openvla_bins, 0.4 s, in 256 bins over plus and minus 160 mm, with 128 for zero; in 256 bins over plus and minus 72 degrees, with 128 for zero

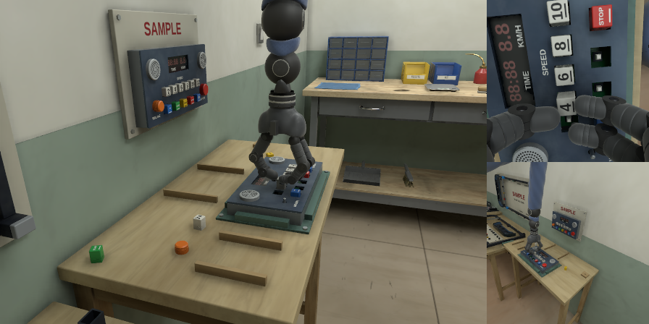R 89 43 879, 2 95 32, 88 14 -45, 10, tips 0 -19 160, 15 15 160, -15 12 159. Base. Camera 404, -2 -94 -34

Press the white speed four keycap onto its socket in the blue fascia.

128 133 130 128 128 128 0 128 128 128 128 128 128 128 128 128 128 128 128
